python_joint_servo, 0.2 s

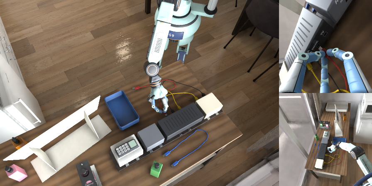R joints 4 50 79 69 31 71, 694 74 55, 47 44 -76, -50 -58 -65, 8, tips 0 -10 143, 13 4 145, -12 3 145. Torso joints 280. Base. Camera 1274 105 1190, -49 -14 -86, -28 96 0
arm.servo_j([0.062, 0.875, 1.385, 1.197, 0.540, 1.244])
arm.gripper.move(0.008)
arm.move_thumb(0.000, -0.010, 0.143)
arm.move_index(0.013, 0.004, 0.145)
arm.move_middle(-0.012, 0.003, 0.145)
torso.move(0.280)
base.move(0.000, 0.000, 0.000)

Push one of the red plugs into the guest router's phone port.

arm.servo_j([0.053, 0.877, 1.381, 1.206, 0.526, 1.218])
arm.gripper.move(0.000)
arm.move_index(0.005, 0.003, 0.141)
arm.move_middle(-0.003, 0.002, 0.141)
